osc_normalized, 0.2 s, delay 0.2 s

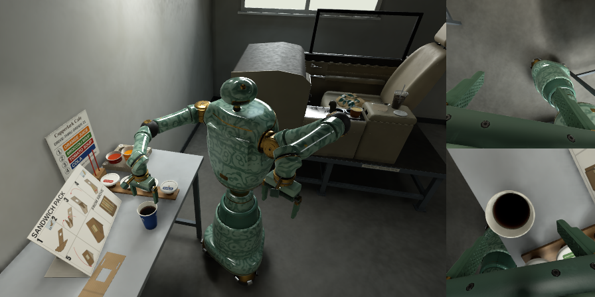R 564 -113 172, 2 0 -100, 34 -94 0, 110. L 353 449 371, 0 0 -100, 0 -100 0, 110. Base. Camera 955 739 1072, -60 -55 -58, -68 73 1

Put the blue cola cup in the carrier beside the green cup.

[0.012, 0.012, -0.004, -0.007, 0.007, 0.001, -0.99, 0.000, 0.000, 0.000, 0.000, 0.000, 0.000, -1.00, 0.000, 0.000, 0.000]
